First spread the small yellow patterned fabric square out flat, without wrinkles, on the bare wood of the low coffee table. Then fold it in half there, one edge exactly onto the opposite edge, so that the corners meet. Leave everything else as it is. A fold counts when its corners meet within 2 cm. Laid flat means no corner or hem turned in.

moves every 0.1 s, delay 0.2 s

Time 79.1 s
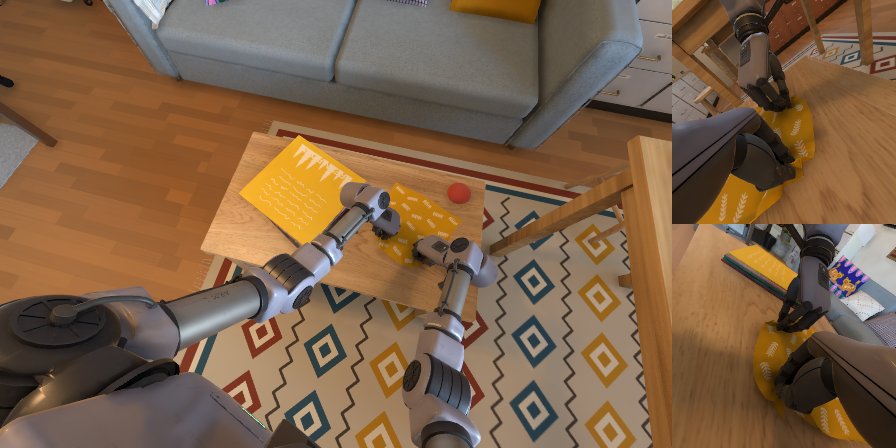C569 R567716306496600499441498581000t515545621i521554624m505556625r489551622l471552610e544638227 L540716324501600496403502523000t514464625i521450625m505452626r489453622l472452609e476637272

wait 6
R500502500
R500504500
hold
hold
hold
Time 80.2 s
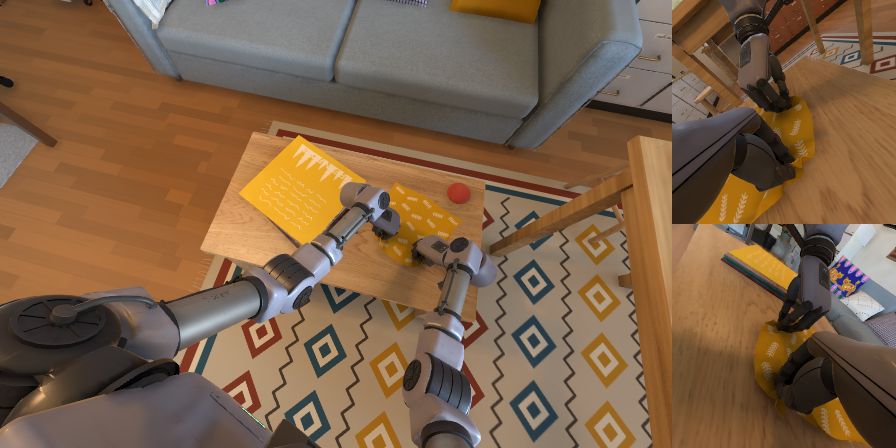C569 R567716306496600500441498581000t515545621i521554624m505555624r489551622l471552610e544637228 L540715324501600497403502523000t514464625i521450625m505452626r489453622l472452609e476637272

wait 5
R502503497t501504499i500497499m500499500r500503500l499503500 L497503499t502484494i499509497m500503498r500497500l499497501
R503503495t500490502i501509501m500510501r499509501l497513501 L495503500t501499498i501492501m500488500r499489501l497485502
R503503494t500474503i502522501m500521501r498520501l495523501 L494503500t501517500i502476501m500472502r497470502l495476501
R503503493t500469503i502525501m500519501r498522500 L493503500t501523500i503471501m500472501r497472500l495475500
R502503494t500470502i502523501m500520501 L493503500t500523500i503472498m500479499r498480499l497485499
R503504492t499475500i501512500m500514500r499510499l498508499 L493503499i502478496m500482498r499492498l498493499
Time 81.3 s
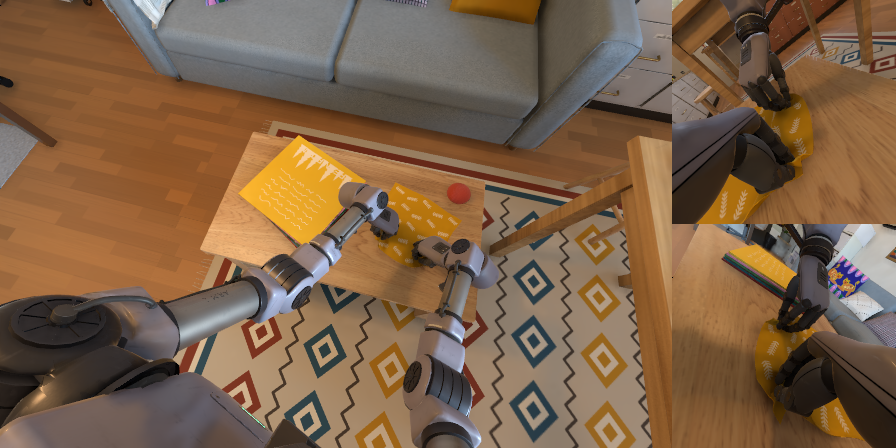C569 R568716305496600500441498581009t515538622i522561625m505563624r488561623l468565611e545638227 L539716325501600497403502523007t515465624i521446627m505442626r488440623l469438611e475638272

R503505491t499480499i500502500m500506500r499506499l499506499 L494503498t500508500i501488497m500486498l499495499
R502505491t499485499i500498500m500499500 L494502498i500499500m500496500
R502504492t500495500i500499500m500500501r500501500 L493502499i499505502m500503501
R502504492t500510501i500497500m500499500r500498500l500498500 L492503500t500499500i500503502m500500501r500501500
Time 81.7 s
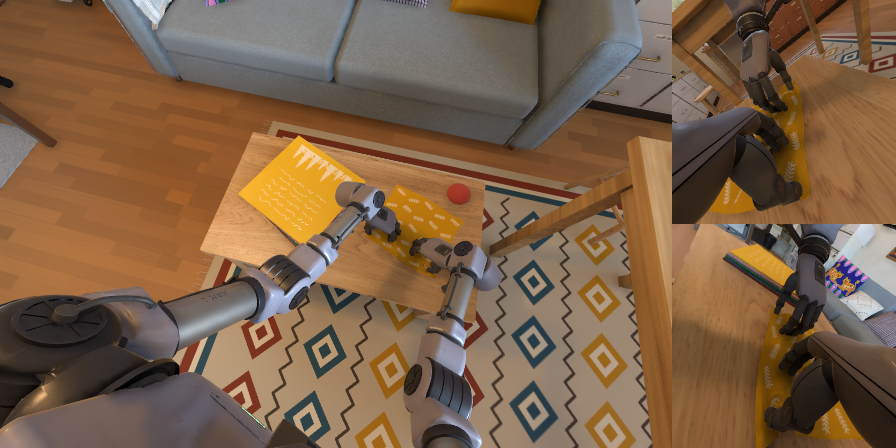C569 R570716303497600499441498581058t515511624i524583625m505584625r486579622l465579610e545639225 L536716325501600496403502523056t515485624i524415623m505415624r486420622l465422610e474639272

R503504492t500518500i500494500m500497500 L492503500t500493500i500504501m500500501l500501500
R503504492t501519498i499493499m500495499 L492503499t500489499i500505500m500501500
R502504493t500516498i499492499m500494499r500497500l501497500 L491502500m500502500r500501500
R501504493t500508499m500493499r500495500l501495500 L491503500t500495500m500503500r500502500l500502500
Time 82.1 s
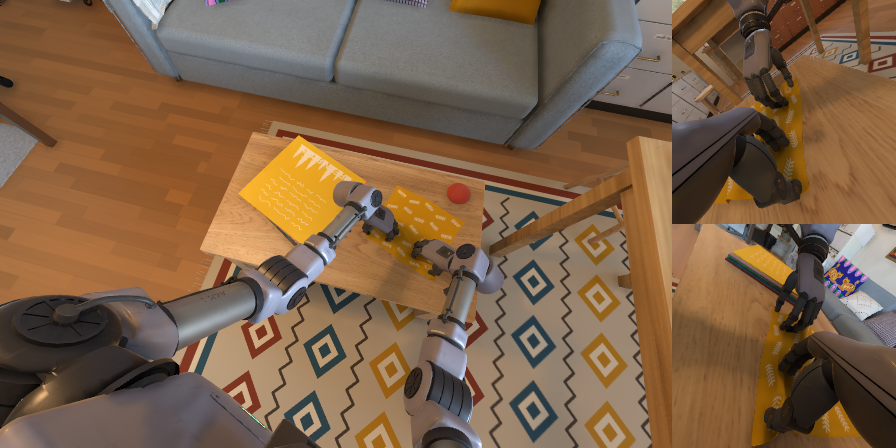C569 R571716302497600500441498581051t516516624i523579626m505583625r486579621l465579610e545639224 L535716326501600496403502523050t515482624i524418626m505415625r486420622l465420610e473639272

R502503493t500500501i500497500m500494500r501494500l501494500 L493502500m500504500r500504500l501503500
R503503492t500497501m500494500r501494500l501495500 L493502500t500502501l501503500
R503503492t500495501l501496500 L492502500t500503501l501503500
R503503493t499495501m500495500r500497500 L492502500r500502500
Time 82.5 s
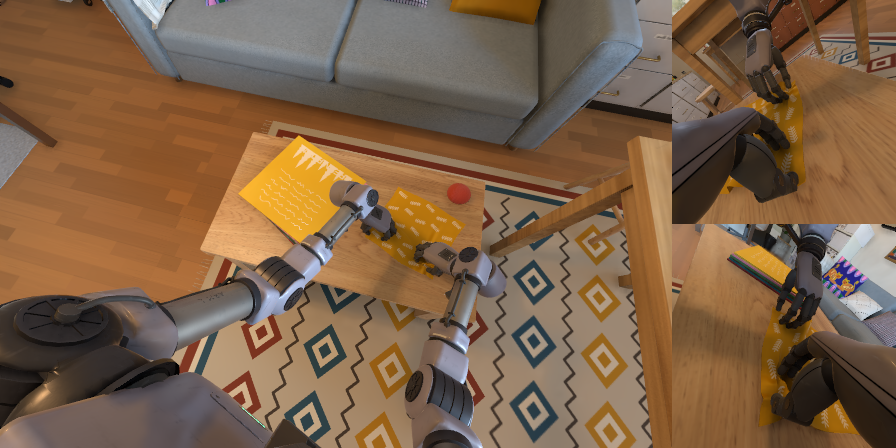C569 R572716300496600500441498581031t516530622i523573625m505580624r487574621l466574610e546640222 L532716326501600496403502523040t516473623i523423625m505414625r486422622l465422610e471640272

Rt499494501i500501500 Lt499504501m500504500
Lr500502500l500501500
R502504496t499494501m500496500 Ll500501500
Li500501500m500502500l500502500
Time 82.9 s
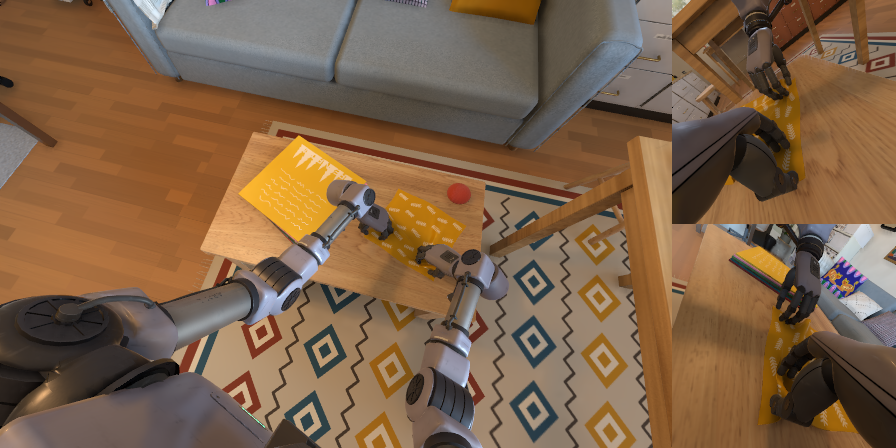C569 R573716299496600500441497580033t516528623i523572625m505579625r487569621l467570610e546641221 L531716327501600496403502523037t516472624i523423625m505417625r487425622l466425610e470641272

Lr500501500
R502502496 L498501499
R502493496499501500500t499494501 L497492499500499500500
R501483496500503500500 L498482499499497499500m500502500
R500478499501509502500l500499500 L500478500499492498500t500509500i500499500m500503500r500495500l499495500
R500479502503514503500t500494500i500504500m500502500r499508500l498507500 L501479502498487497500t500511500i500496500m500500499r499492500l498492500
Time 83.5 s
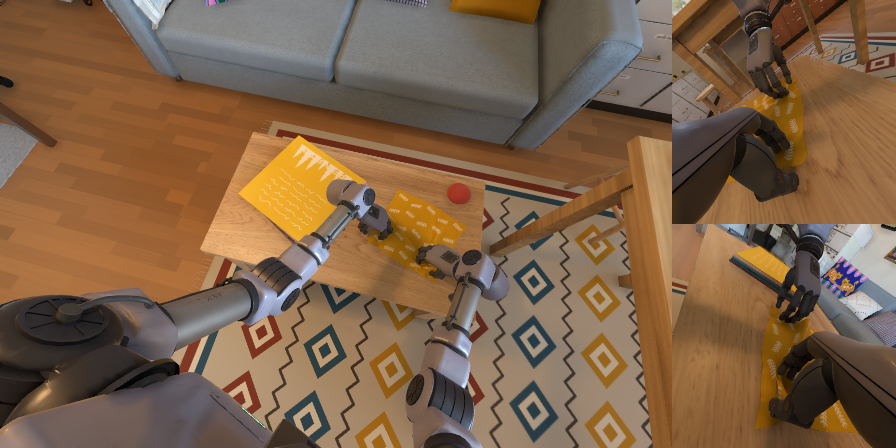C569 R573715298496600500441498581036t515523624i523573625m505576625r487569621l467570610e546641221 L530714327501600496403502523039t515475624i523424625m505419626r487427622l466427610e469641271

R502482504503516503500t500492500i501507500m500505500r499510500l498511500 L502484503498484496500m500499500
R503485505503516504500r499510500 L503486504498483495500
R504488507504516504500 L505489505498484495500
R504491507504515503500 L506492506498485496500
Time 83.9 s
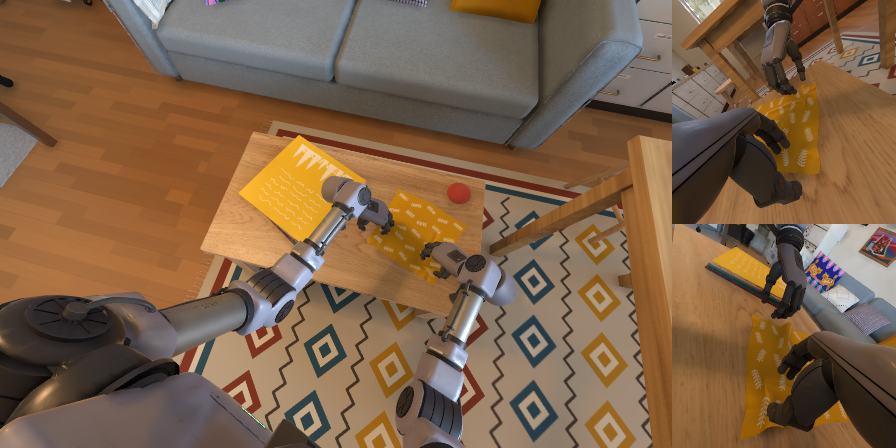C569 R573706299493600504456494589045t515517624i523577625m505577625r487576622l466577610e541645215 L531706327506600495400506507050t515485624i523421625m505420625r486420622l465420610e466644265

R504494508503514502500 L506495507498486496500
R503497507502511502500 L505498506499489497500
R502499504501506502500 L502499503500494498500
R501500501
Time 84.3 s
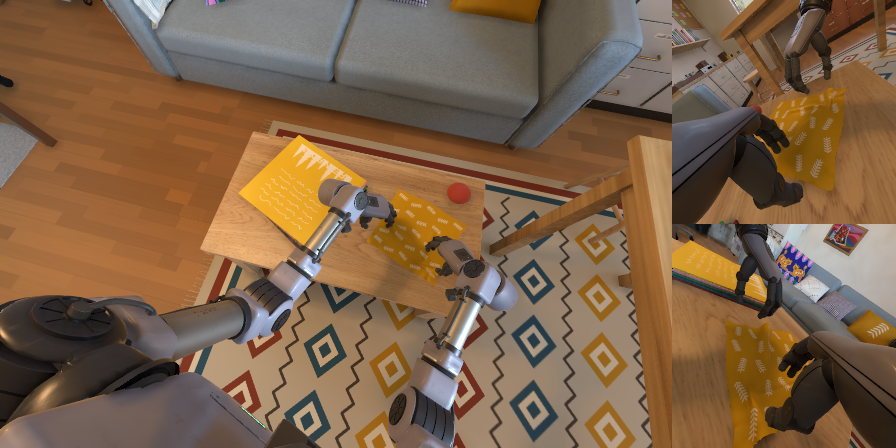C569 R575702302490599510477488596051t515514624i524580625m505580625r486581621l465581610e538646212 L533702330514599494402513484052t515487624i524420625m505419625r486419622l465419610e465646262

hold
hold
hold
hold
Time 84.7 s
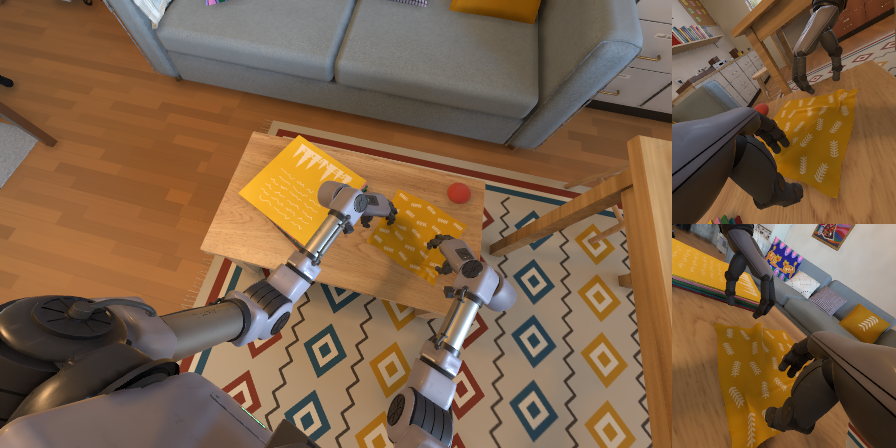C569 R575702303489599512482486597051t515514624i524580625m505580625r486581621l465581610e538646212 L534702330516599495403514479052t515487624i524420625m505419625r486419622l465419610e465646261

R500500501
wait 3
R502501492499504500500t500504500i500497500m500497500r500497500l500498500 L501501494500499498500t500495500i500503500m500504500r500504500l500502500
R504503483498509500500t500507500i499493500m500493500r501493500l501495500 L501503488500499496500t500491500i499507500m500507500r501507500l501505500
R504509476498512501500t500510500i499490500m500490500r501490500l502492500 L500508483500499493500t500489500i499510500m500510500r501510500l502508500
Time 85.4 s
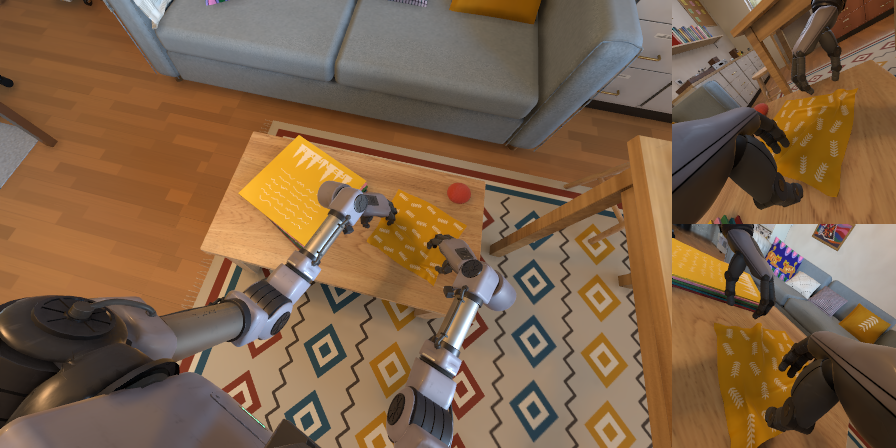C569 R575702303489599512482486597051t515514624i524580625m505580625r486581621l465581610e538646213 L534702330516599495403514479052t515487624i524420625m505419625r486419622l465419610e464646261

R504514476497514502500t500510500i499490500m500490500r501489500l502490500 L499511483500499492500t500494500i499510500l502510500
R504517483497515502500t501503500i500499500m500499500r500495500l501494500 L499515487500499492500t500496499i500502499m500502499r500505500
R503518490497514501500t500497500i500501500m500499500r500499500l500501500 L500516492500499492500t500501500i500501500m500501500r500501500l500499500
R501520496496510501500t500499500i500499500m500498500r500499500l500501500 L500518497500499494500t500498500i500502500m500504500r500503500l500499500
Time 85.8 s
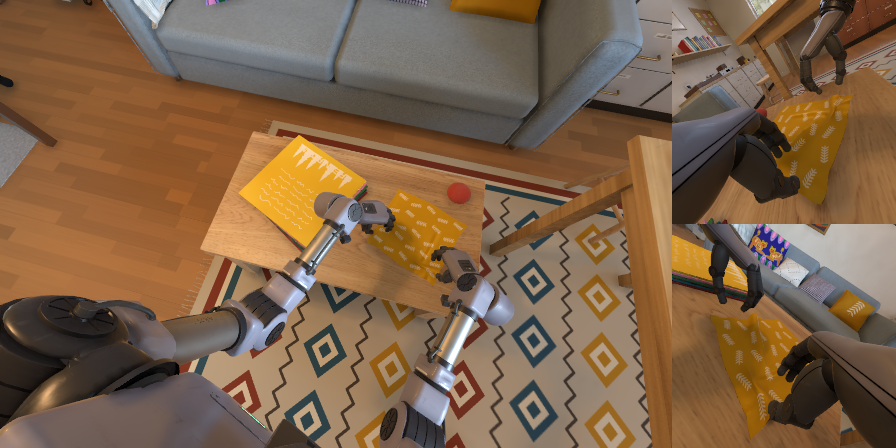C569 R577705295489599510498490599032t515523624i523570625m505570625r487571622l467573610e534649206 L534705325524597495405523477033t515477624i523430625m505429626r487429622l467427610e461648255

R500519499496506501500t500503500l501497500 L499518499500499497500t500499500i500501500m500501500l501502500
R501516501496503500500i500497500 L500516500t501490498i500505499m500502499
R501512501497501500500t500501500i500500501m500500501r500499500 L501512500500500499500t500499500i500501500m500501500l500502500
R501507500t500505500i500498500m500498500r500496500l501495500 L500508500t500498500m500501500l500501500
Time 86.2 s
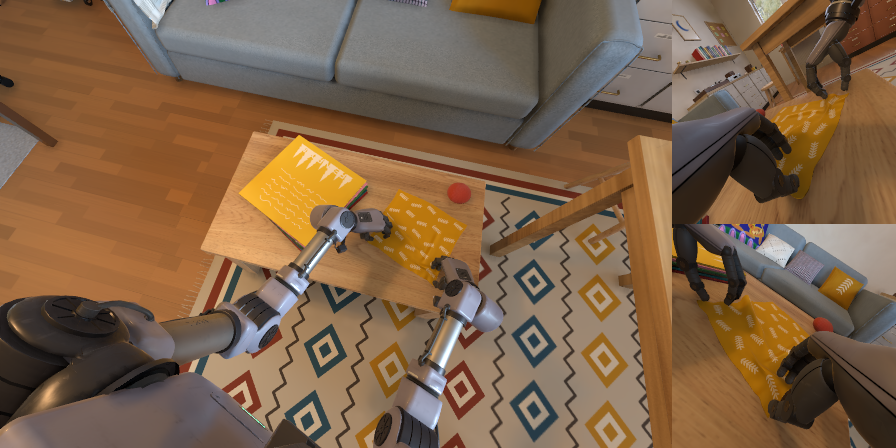C569 R578713292488599507513495599030t515523624i522569625m505568625r487568622l467571610e532649204 L534712322532595496408530476029t515475624i522432625m505432625r487432622l467429610e458649255

Rt500499500i500500501m500500501r500499500l500500499 Lt500494499i500503500m500503500r500505500l501505500
R499503498t500501500i500498500m500500501r500499500l500499500 Lt499503501i500499500m500499500r500501500l500502500
Rt500507499i500495499m500498500r500497500l501498500 Lt500498500i500503500m500502500r500503500l501504500
Rt501512497i499492498m500496499r500495500l501495500 Lt499508502i500498500m500500501r500497500l500498500
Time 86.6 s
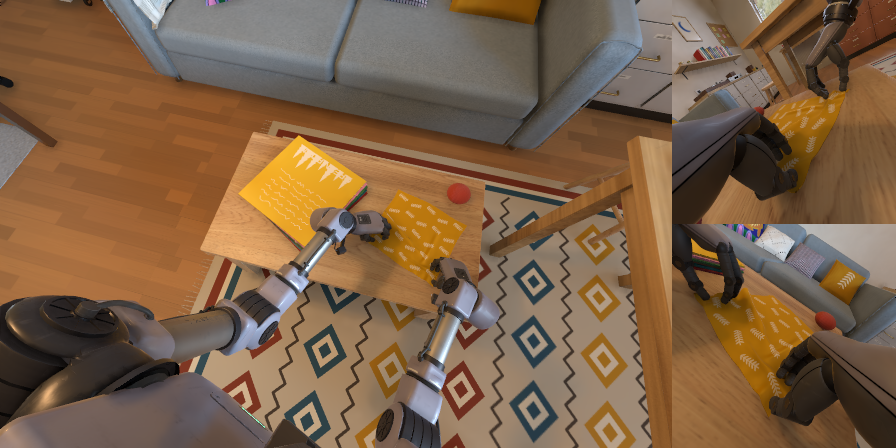C569 R578716292488599505514497599025t515527624i522568625m505565625r488565622l468566610e533649206 L535715323533594496408531476020t516468623i522434625m505433625r488434622l468432610e458649256

Rt501510498r500495500l501495500 Lt499509502
Rt500503499i500498499m500498500r500496500l501496500 Lt499510502m500499500
Rt499497501i500501500 Lt499510502
Rt499495502i500502501r500498500l500498500 Lt498510502
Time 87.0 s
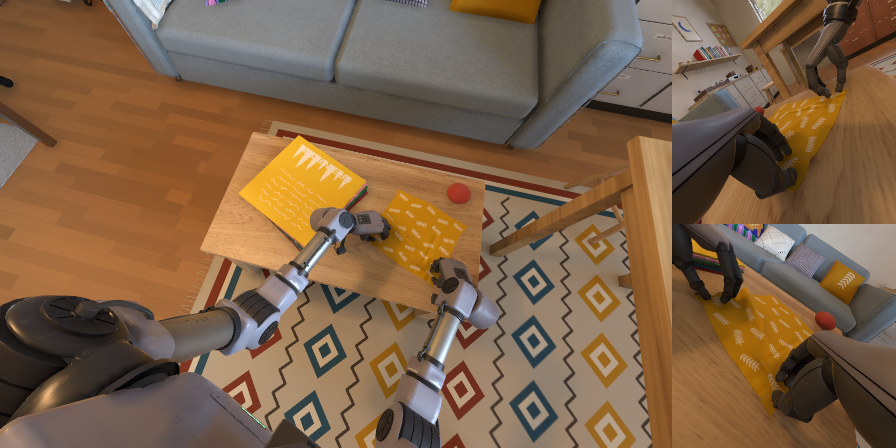C569 R578716292488599505514497599010t516536622i522561624m505562624r488561622l469562609e533649206 L535715323533594496408531476019t516468623i522434625m505434626r488434622l468433610e458649256

Rt499495501i500502501m500501501 L498503498t498511502
Rt500496501r500499500l500499500 L498504498t498511502
Rr500499500l500499500 L498505498t498511502
Lt498511502
Lt497512502
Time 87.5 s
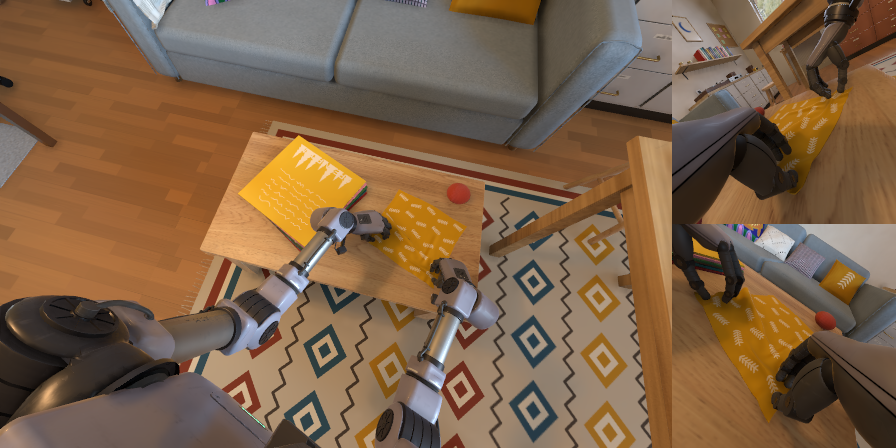C569 R578716292488599505514497599015t515532623i522563625m505561624r488558622l469559610e533649206 L535715323533594496408531476023t516471624i522433625m505433625r487433622l468432610e458649256

Rt500498501
Rm500501501 Lt497513501
Rt500497501 L495506495
L493506491t496513501
L492505489
L491505487t498514502
L493506489
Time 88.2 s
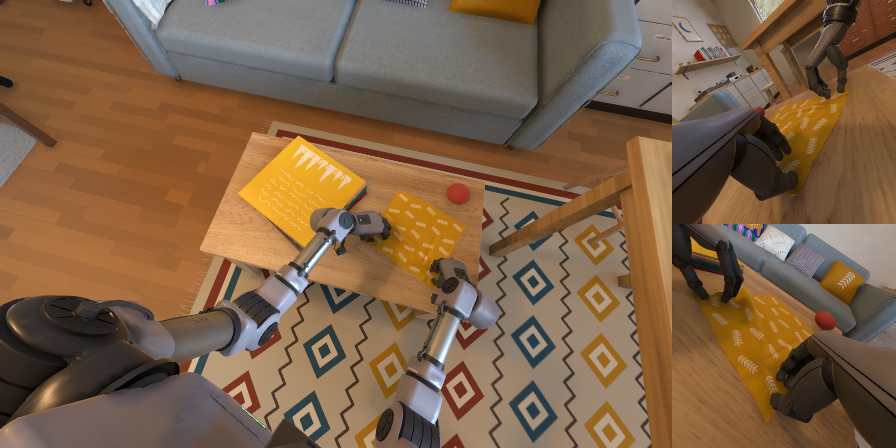C569 R578716292488599505514497599016t516531624i522563625m505561624r488558622l470559610e533649206 L535714322533594496408531476024t515472624i522433625m505433625r487433622l468432610e458649255

L495505492
R498494497502499500500 L496497494t500513502
R498483496504499499500 L496485495t501513502
R498476498505494499500i500502500m500503500r500505500l499504500 L497478500500501503500t501508501
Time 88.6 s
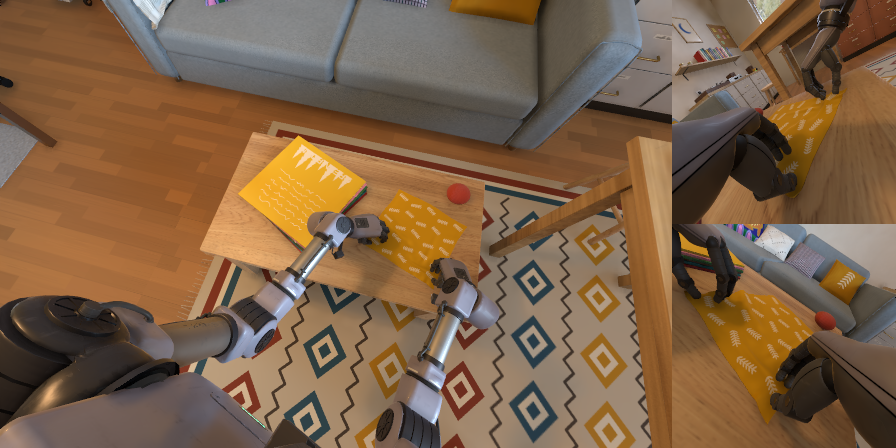C569 R578716292488599505514497599016t516531624i522563625m505561624r488558622l470559610e533649206 L533714320533594496408531476025t513473624i522433625m505433625r487433622l468432610e456650252

R498475504505488499500t499498500i500504500m500505500r499507500l499505500 L500476507500501507500t501495499
R501477512504484498500r499508500l499506500 L502479517500501509500t501490499
R502481517504483498500i500502501r499506500l499506500 L501483524500501509500t501490499
R499488517503485499500t500499500 L497490525499501508500t501494499
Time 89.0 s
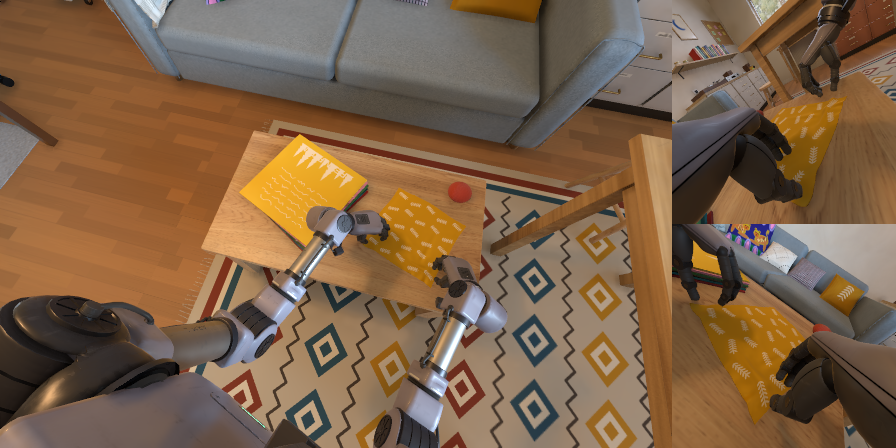C569 R577708292489599510506491599021t515529624i522564625m505564625r488562622l469562610e533649204 L532707320528596496406527477036t514484626i522433625m505433625r487433622l468432610e458650250

R497494514502488500500r500501500 L495495523499501507500t500497499
R497498509501493500500 L496498514500501504500
L499499506
hold
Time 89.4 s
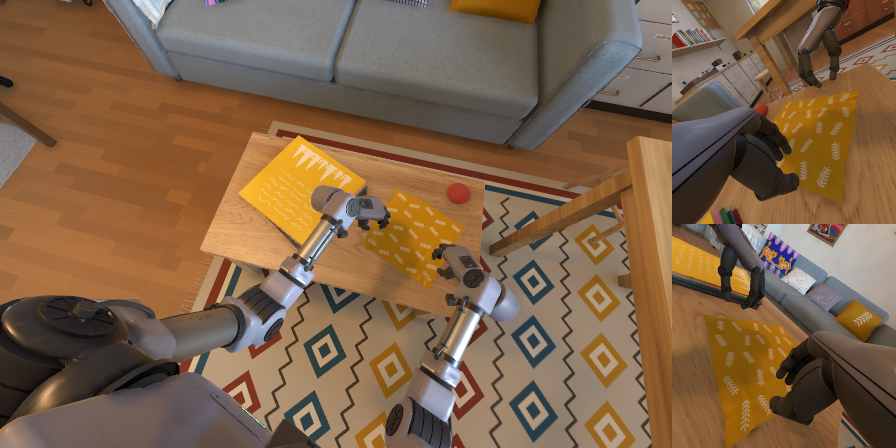C569 R577702299489599512484487598025t515527624i522567626m505567625r487567622l468567610e538647208 L530702329517598494404515478026t515474624i522433625m505433625r487433622l468432610e461648259

hold
hold
hold
hold
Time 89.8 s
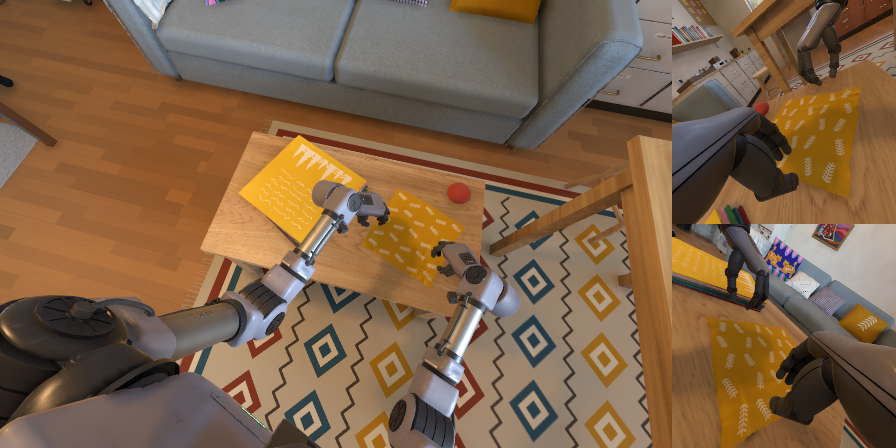C569 R577702300489599512482486597025t515527624i522567626m505567625r487567622l468568610e539647210 L530702331516599494403514479026t515474624i522433625m505433625r487433622l468432610e462647260

L501500501
hold
hold
hold
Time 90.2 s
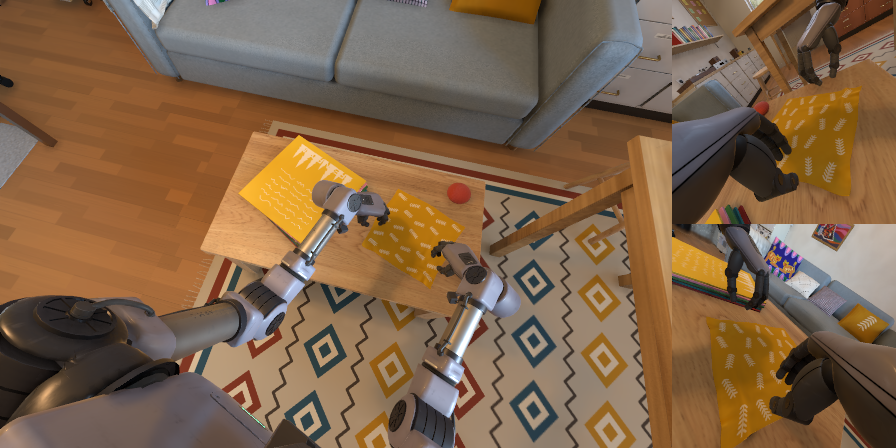C569 R577702300489599512482486597025t515527624i522567626m505567625r487567622l468568610e539647210 L530702331516599495403514479026t515474624i522433625m505433625r487433622l468432610e462647260

B500498500
B501493499
B502489498
B502491498
hold
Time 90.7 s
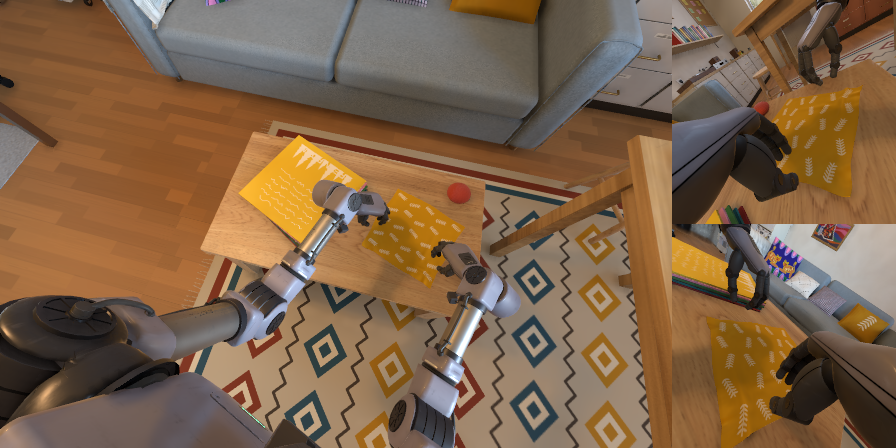C569 R577702300489599512482486597025t515527624i522567626m505567625r487567622l468568610e539647209 L530702331516599495403514479026t515474624i522433625m505433625r487433622l468432610e462647260

R498500501
hold
hold
hold
